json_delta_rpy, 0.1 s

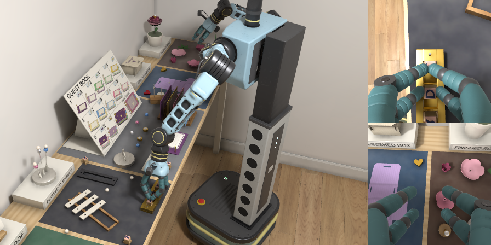R 453 -189 201, 52 25 -82, 42 -91 -1, 33, tips 19 -24 131, 19 24 131, -19 24 131, -19 -24 131. L -16 695 41, -14 40 -90, 95 31 -1, 0, tips 19 5 131, 19 -9 130, -19 -14 131, -19 16 131. Base. Camera -727 1485 1147, 48 -65 -59, -78 -62 4

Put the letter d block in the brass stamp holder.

{"left": {"grip": 0.26, "thumb": {"thumb_x": 0.0, "thumb_y": 5.8, "thumb_z": 0.0}, "index": {"index_x": 0.0, "index_y": -6.5, "index_z": -0.4}, "middle": {"middle_x": 0.0, "middle_y": -4.3, "middle_z": -0.1}, "ring": {"ring_x": 0.0, "ring_y": 3.1, "ring_z": 0.0}}}
